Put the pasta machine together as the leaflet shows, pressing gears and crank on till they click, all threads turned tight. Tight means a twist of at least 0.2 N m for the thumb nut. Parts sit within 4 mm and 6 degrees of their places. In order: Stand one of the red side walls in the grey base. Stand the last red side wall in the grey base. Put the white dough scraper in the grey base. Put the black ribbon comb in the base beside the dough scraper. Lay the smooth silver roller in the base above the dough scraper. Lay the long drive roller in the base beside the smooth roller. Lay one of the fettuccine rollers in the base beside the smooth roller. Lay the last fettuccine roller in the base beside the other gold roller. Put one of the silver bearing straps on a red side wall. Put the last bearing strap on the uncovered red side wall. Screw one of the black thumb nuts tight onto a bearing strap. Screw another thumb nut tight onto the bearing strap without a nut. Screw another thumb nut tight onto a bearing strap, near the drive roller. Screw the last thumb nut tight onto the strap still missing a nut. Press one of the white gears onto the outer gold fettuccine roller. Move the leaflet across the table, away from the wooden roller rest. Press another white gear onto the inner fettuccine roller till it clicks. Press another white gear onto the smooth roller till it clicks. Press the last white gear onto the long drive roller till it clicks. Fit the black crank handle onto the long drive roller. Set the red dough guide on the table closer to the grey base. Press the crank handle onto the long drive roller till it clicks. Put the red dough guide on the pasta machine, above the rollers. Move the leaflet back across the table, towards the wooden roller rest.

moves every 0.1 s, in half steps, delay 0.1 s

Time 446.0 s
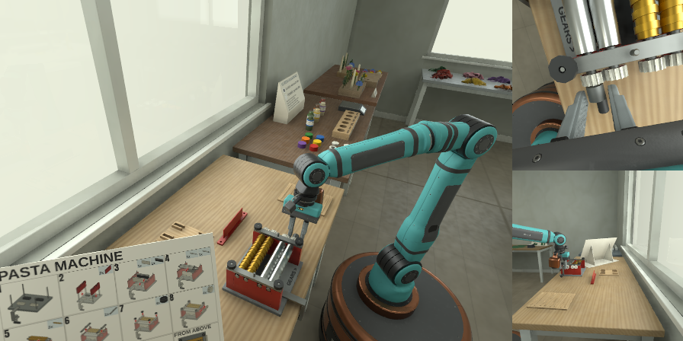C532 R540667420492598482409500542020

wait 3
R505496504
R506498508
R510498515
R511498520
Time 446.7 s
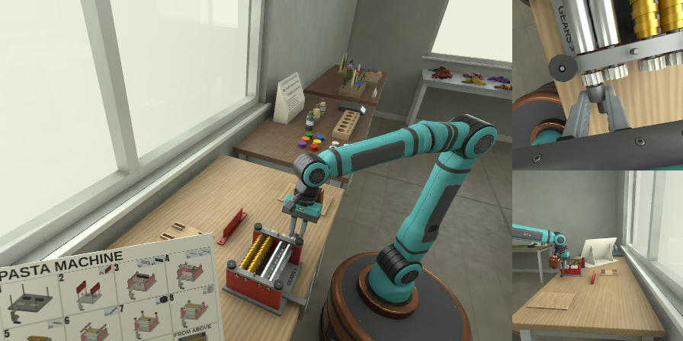C532 R541667421492598482409500542020

R514496523
R513498520
R510498515
hold
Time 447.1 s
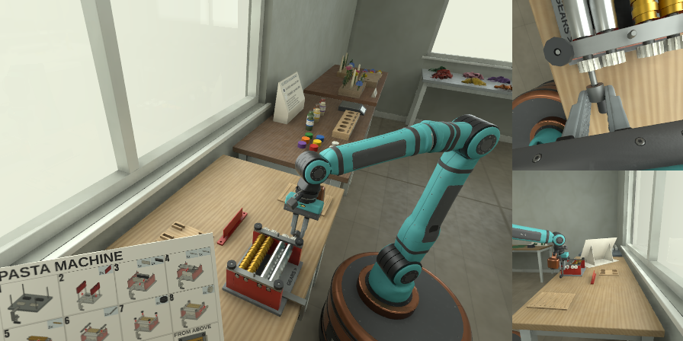C532 R542667424492598482409500542020

hold
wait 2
R501498496
R498498493
R497498489
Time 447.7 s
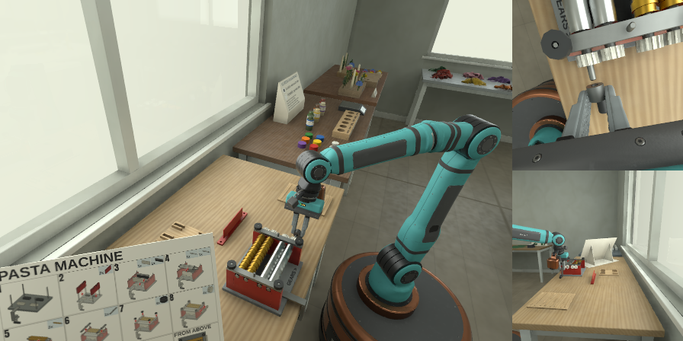C532 R543667425492598482409500542020

R495496488
R497496489
R497498489
R497498489
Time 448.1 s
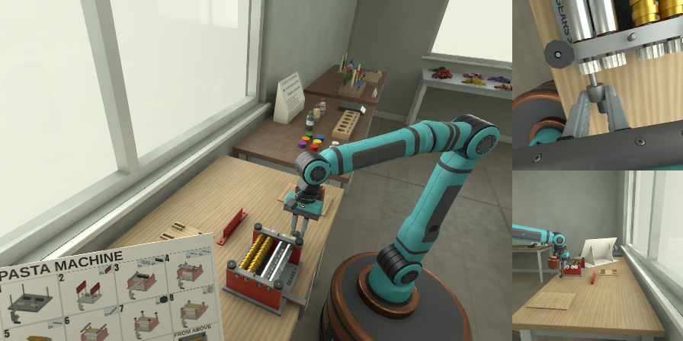C532 R542667423492598482409500542020

R497498489
R497496489
R497496489
hold
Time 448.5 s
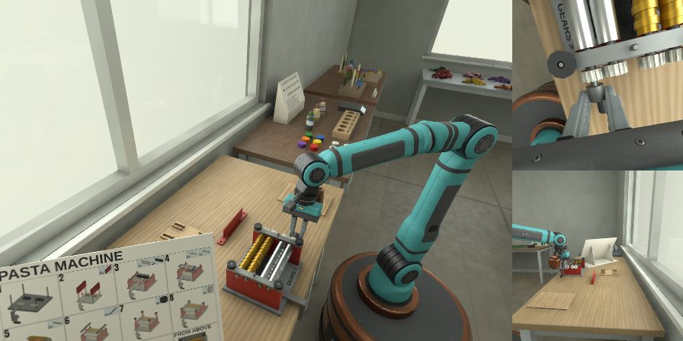C532 R541667421492598482409500542020

hold
hold
R501498498
R500498494
